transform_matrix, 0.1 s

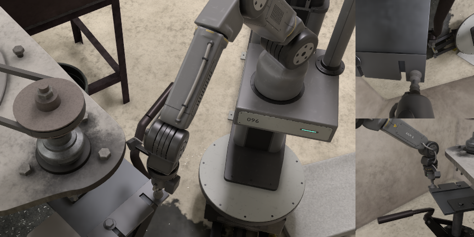R 540 -243 899, 10 -9 -99, -95 27 -12, 40. Camera 1042 -88 1837, -61 -13 -78, -23 97 1
matrix: -0.283 -0.954 0.099 0.540 -0.957 0.274 -0.093 -0.243 0.062 -0.121 -0.991 0.899; gripper: 0.040

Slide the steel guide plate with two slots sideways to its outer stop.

matrix: -0.283 -0.953 0.106 0.540 -0.956 0.273 -0.105 -0.243 0.071 -0.131 -0.989 0.902
